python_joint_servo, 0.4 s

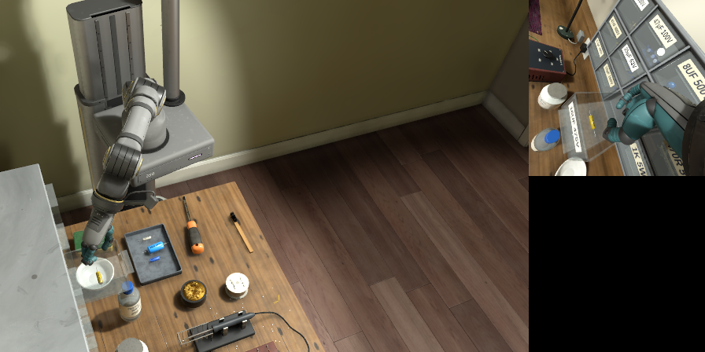R joints 17 43 -31 39 2 67 27, 550 -340 1141, 0 -5 -100, 46 -89 4, 12, tips 14 22 91, 15 56 91, 5 37 63. Torso joints 535. Camera 1232 -523 2191, -50 44 -75, 56 82 11
arm.servo_j([0.300, 0.743, -0.541, 0.682, 0.040, 1.168, 0.477])
arm.gripper.move(0.012)
arm.move_thumb(0.014, 0.022, 0.091)
arm.move_index(0.015, 0.056, 0.091)
arm.move_middle(0.005, 0.037, 0.063)
torso.move(0.535)

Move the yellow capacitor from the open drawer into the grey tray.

arm.servo_j([0.319, 0.773, -0.538, 0.640, 0.048, 1.180, 0.482])
arm.move_index(0.014, 0.056, 0.091)
